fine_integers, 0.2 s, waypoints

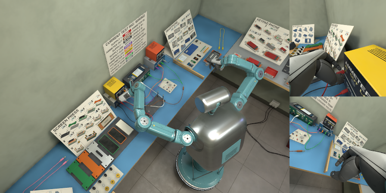R 469 -309 223, 0 4 -100, 100 -7 -1, 11, tips 15 29 124, 15 65 125, 6 44 74. L 698 440 146, 57 17 -81, 29 -96 0, 5, tips 16 -31 124, 17 -60 125, 6 -43 70. Base. Camera -104 716 1474, 45 -29 -85, -55 -83 -1
46920,-30931,22268,-22713,-21233,-385,1078,1502,2867,12435,1495,6531,12525,621,4359,7431,69780,44033,14627,-28686,-4280,-9396,527,1552,-3131,12388,1732,-6041,12524,627,-4277,7030,0,0,0

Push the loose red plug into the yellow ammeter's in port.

46889,-30929,22328,-22712,-21233,-392,1045,1517,2872,12436,1480,6498,12517,660,4376,7437,69467,43783,14276,-28689,-4283,-9379,1306,1543,-2769,12467,1586,-6709,12562,625,-4293,7274,-3,-5,-1
